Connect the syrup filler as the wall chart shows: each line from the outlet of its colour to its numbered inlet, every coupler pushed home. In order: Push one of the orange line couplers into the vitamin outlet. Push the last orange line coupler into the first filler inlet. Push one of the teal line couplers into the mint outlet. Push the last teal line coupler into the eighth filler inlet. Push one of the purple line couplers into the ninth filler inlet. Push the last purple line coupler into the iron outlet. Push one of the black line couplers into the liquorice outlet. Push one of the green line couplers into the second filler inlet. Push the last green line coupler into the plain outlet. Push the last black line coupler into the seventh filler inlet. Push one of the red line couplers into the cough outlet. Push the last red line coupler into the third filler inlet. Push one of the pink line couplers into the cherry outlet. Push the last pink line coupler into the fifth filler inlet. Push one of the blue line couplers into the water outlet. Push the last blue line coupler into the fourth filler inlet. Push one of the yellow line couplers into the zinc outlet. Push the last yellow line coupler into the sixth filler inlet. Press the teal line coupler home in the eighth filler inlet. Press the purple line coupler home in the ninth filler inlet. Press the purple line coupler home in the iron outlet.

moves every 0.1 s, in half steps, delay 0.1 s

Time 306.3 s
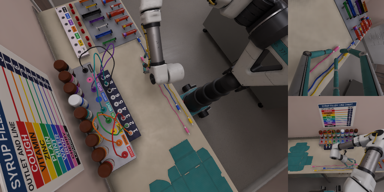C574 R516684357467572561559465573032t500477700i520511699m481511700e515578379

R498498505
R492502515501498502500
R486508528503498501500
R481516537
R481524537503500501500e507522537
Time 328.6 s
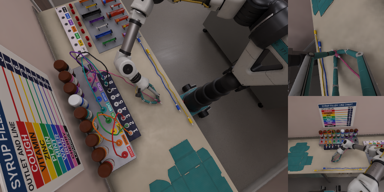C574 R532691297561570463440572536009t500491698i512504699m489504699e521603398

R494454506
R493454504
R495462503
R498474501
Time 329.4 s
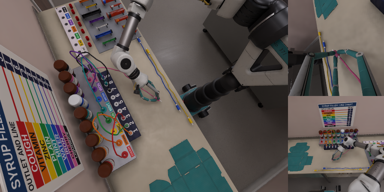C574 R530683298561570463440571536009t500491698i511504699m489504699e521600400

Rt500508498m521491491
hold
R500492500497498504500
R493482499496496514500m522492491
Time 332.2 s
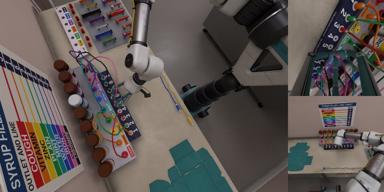C574 R475672290446579471431439460008t500493698i511505699m489504699e518578392

R504522498504500495500
R504518498
R502514499
R502512499
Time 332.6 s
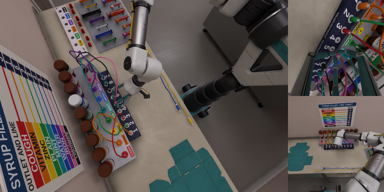C574 R475676290448581473430441459008t500493698i511505699m489504699e518579390

R502512499
hold
R504504498
hold
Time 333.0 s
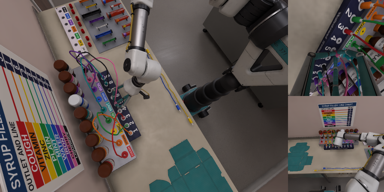C574 R475678290448581473430441459008t500493698i511505699m489504699e517580389

hold
R502508499t500516494i475487489m527486488
R502512499t500517492i473486487m529485486
R503514501t500517493
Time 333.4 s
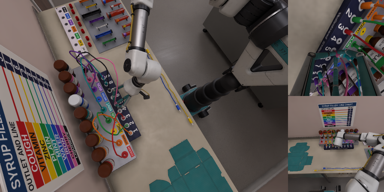C574 R475678290448581473430441459007t500494698i511505699m489504699e517580389

hold
R502504499t500509497i480489492m521489491
R501500497t500497501i494497498m507497497
R497492495499502498500t500488503i503502501m497503500
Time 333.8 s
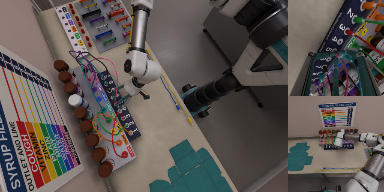C574 R475679290448581473430441459006t500495697i511506699m489505699e517581389

R494484494t500487503i504503501m496504500
R492478493496504497500t500489502m496504500
R492472493t500497500i502502500
R494478494t500501500i501500500m499501500e502490504
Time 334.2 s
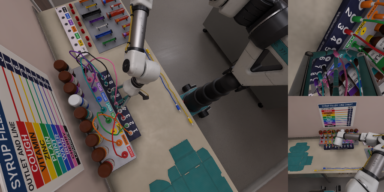C574 R474678289449581473429442460022t500482700i515509700m485508699e517581389

Rm501500500e501490497
R501494497
Ri497499500m502499500
Ri495498500m504497500
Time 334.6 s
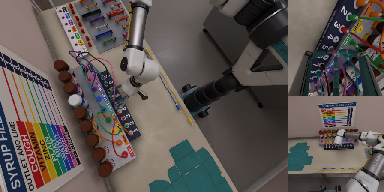C574 R473676289449581473428442462023t500482700i516509700m485509699e517579389

Ri495497500
Ri495497500m504498500
Ri495497500m504498500
Ri495497500m504498500
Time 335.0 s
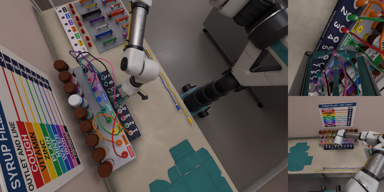C574 R473676289449581473428442462016t500482700i510506700m489506699e517579389

Ri495497500m504498500
Rt500505499i495497498m504497499
Rt500511496i488493494m511494495
R504504500t500513496i487492493m513493494
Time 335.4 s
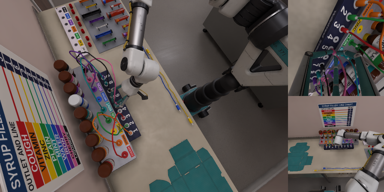C574 R473675289449581473428442462011t500482700i507504700m492505700e517579389

R505512502t500513496i486492494m514492494
R508518502t500513496i485491493
R506524503t500513496i484489493m515490493
R506528503t500513496i483488492m517488492
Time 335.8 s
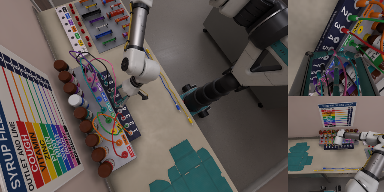C574 R474676289448581472429441462008t500486699i505506699m493507699e517579389

R507528505t500513495i482486491m518487491
R507524505t500514495i481485490m519486491
R508520507t500515495i480484489m521485490
R509518504t500515495i478482489m522483490
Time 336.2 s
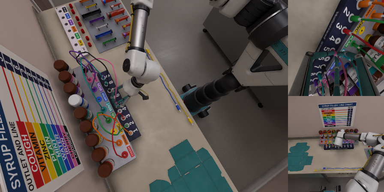C574 R474678289448580472429441462008t500488697i505508699m493508699e517580389

R511518503t500515495i477481488m523482489
R507516501t500516494i476480487m524481488
R504512500t500516494i475479486m525480487
R503506501t500517493i474479485m526479486
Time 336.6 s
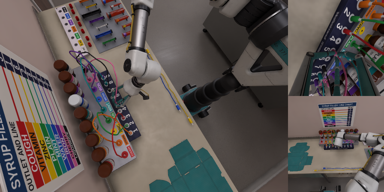C574 R474678289447580472429440462008t500490697i504509699m493509699e517581389

R503500501
R503500501
R503498501
hold
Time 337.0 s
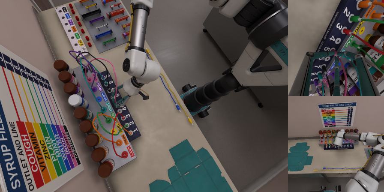C574 R474678289448581472429441462007t500490697i504508699m493508699e517580389

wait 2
R505498502
R505496502t500517494i475481486m526481487
Rt500511496i484486491m517486491
Rt500499500i500495497m501496497
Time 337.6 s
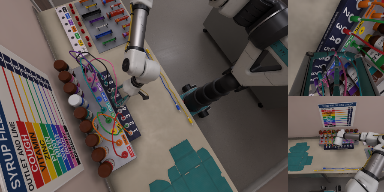C574 R474677289449581472428442462006t500489697i504507699m493507699e517580389

Rt500492502i512502500m490502500
Rt500491502i514504501m489504501
Rt500492502i514505502m489504502
Rt500497501i505503501m495502501
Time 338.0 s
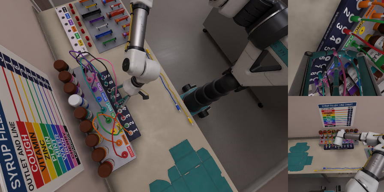C574 R475677290449581473428442462025t500480699i516509699m484510699e518580389

Ri500501500m499500500
Rt500501500i498499500
R508492502m501500500
R517484507
R534466516
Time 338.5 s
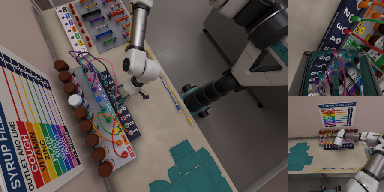C574 R475677290449581473428442462029t500479700i518510700m482510700e518580390

R553448526t500498500i502501500m499501500
R573432538
R587424548500502500500
R603428569501508497500e539472581
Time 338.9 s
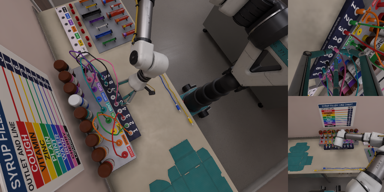C574 R484668295448581472428442462032t500477700i520511700m481511700e521576398

R613438587499518494500
R614460602494536489500
R608482608492554486500
R593504609489574483500
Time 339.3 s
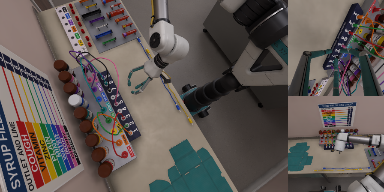C574 R499661308448582476423443471032t500477700i520511700m481511700e526574407

R574518608486592483500e514516526
R552526606483608486500e504516512
R533530607484620491500
R515536612483630498500
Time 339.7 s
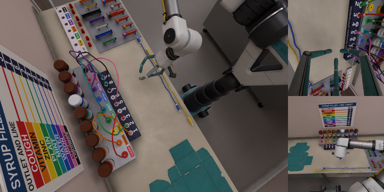C574 R510664328449586498416451523032t500477700i520511700m481511700e528577412

R505538622482636505500
R500544634483640514500e511538524
R498546644483640523500
R498548649488636532500
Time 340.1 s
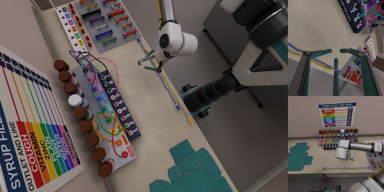C574 R511671350454585525457454577032t500477700i520511700m481511700e529583415

R497548650490628540500
R496548645494618544500
R497546638497606545500
R498540622498590542500e531526536
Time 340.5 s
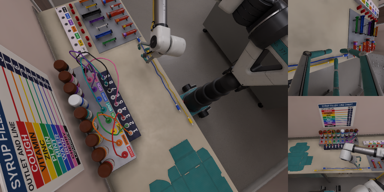C574 R510678372461579547516456588032t500477700i520511700m481511700e532588420

R499534603500572538500
R499524578501552531500
R501516552502534521500
R502508529502520512500
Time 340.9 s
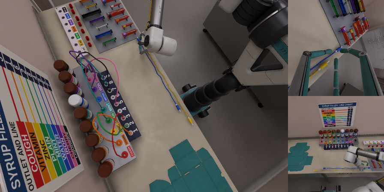C574 R510683389467573561556463574032t500477700i520511700m481511700e536591424

hold
hold
hold
hold
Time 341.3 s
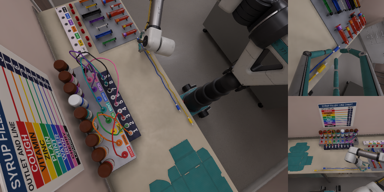C574 R510684391468571563562465570032t500477700i520511700m481511700e536592425

R499498507
R495500516
R488508529
R484516538503500501500
R482524539
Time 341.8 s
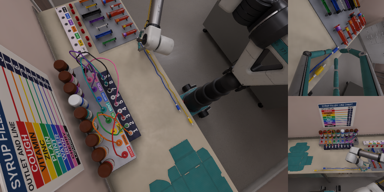C574 R508685395468571563562464570032t500477700i520511700m481511700e539593428

R484530534
R491532521
R497532511
R501526502
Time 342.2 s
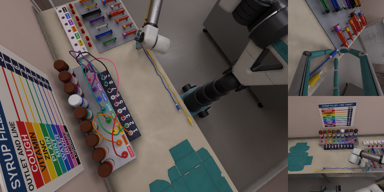C574 R505689399468570564562464570032t500477700i520511700m481511700e540593429

R502520499
Rt500499500
Rt500501501i497498500m502497500
Rt500503501i495497500m503496500
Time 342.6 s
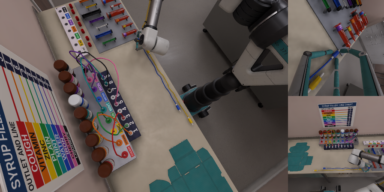C574 R505691399468570564562465570029t500481698i520511700m483513699e539594428

Ri495497500m503496500
Rt500503501i495497500m503496500
Rt500502501i495497500m502496501
Rt500498501i495497500m498499500
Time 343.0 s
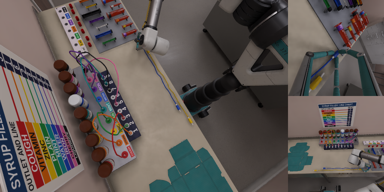C574 R505692399468570564562465570015t500488699i512507700m488510699e539594428

Ri495497500m498499500
Rt500501500i497498499m502496499
Rt500506498i490495496m510492497
Rm509493497
R504502503500500500500t500507498i488494495m509493496
R504498500t500507498i487493495m510492496
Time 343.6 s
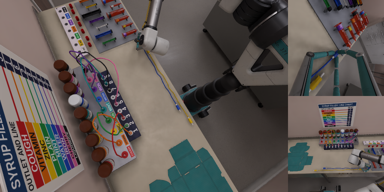C574 R505692399468570564562464570013t500488698i511506700m489509699e539595428

R506492499t500508498i486492495m511491496
R507484496t500510497i485492494m513491495
R506472494t500511496i485492494m514490494
R506462490t500513495m516489493
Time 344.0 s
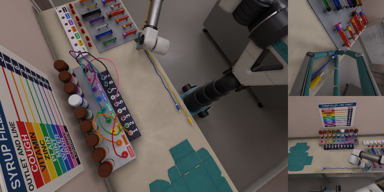C574 R506691399468570564562464570010t500488699i508504698m489508699e539594428

R507454487t500509497i494497498m511491495
R508454489i495497499
R509462491m511490495
R506474494
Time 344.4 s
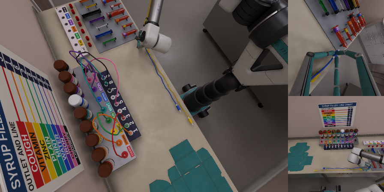C574 R506684398468570564562464570009t500489698i507503698m489509699e541593430

hold
hold
Ri495497498m511489495
hold
